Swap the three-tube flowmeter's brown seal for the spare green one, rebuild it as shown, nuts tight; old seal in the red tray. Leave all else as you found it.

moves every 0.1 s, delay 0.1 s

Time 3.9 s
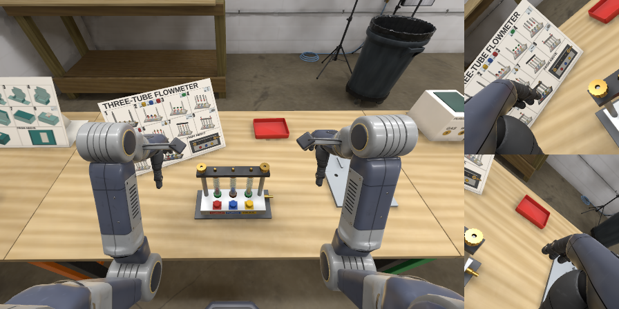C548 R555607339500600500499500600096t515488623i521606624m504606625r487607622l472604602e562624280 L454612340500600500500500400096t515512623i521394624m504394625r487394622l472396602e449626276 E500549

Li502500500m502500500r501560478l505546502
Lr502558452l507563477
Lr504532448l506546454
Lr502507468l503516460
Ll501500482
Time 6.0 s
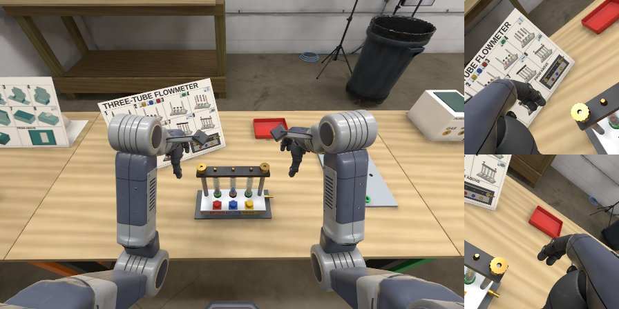C548 R535611346489599499499501600074t515501624i524591625m506591625r490540566l479539560e556624280 L469612346503600499500499400074t515499624i524409625m506409625r490460566l479461560e454624279 E500549

R463506512501500506500t500517500i499491500m500494499r500501498l500500498 L529500510501499498500t500483500i499509500m500506499r500499498l500500498
R480503506501500503500t500501500i500501500m501499500r500501500l500500499 L515499504t500499500i500499500m500501500r500499500l500499500
Ri500503500 L504499500i500497500
Rr500500501l500500501 Lr500500501l500500501
Rm500501500
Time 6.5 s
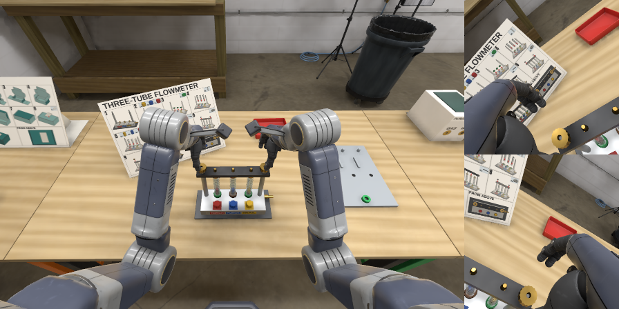C548 R525613350483599500499500600069t515505624i524589625m507589625r490541566l479539559e553624281 L477612349505600500501500400069t515495624i524411625m506411625r490459566l479460560e456623281 E500549

L499500499
hold
R500499499
R500498498 L499499498
hold
hold
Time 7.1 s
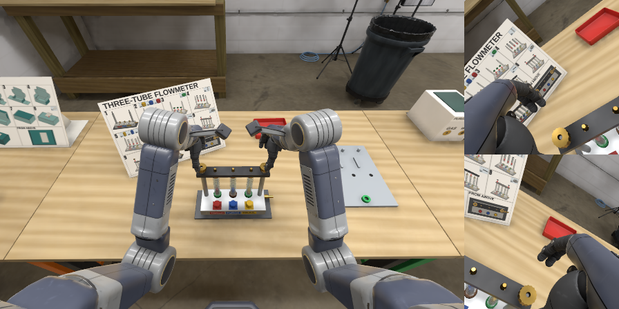C548 R525612349483599500499500600070t515504624i524589625m507590625r490541566l479539560e553624281 L477612349505600500501500400070t515496624i524411625m506411625r490459566l479461560e456623281 E500549

R500500499
hold
Le509500497
Le519500494
Le525500493
L500500499e526498493
Le526497493
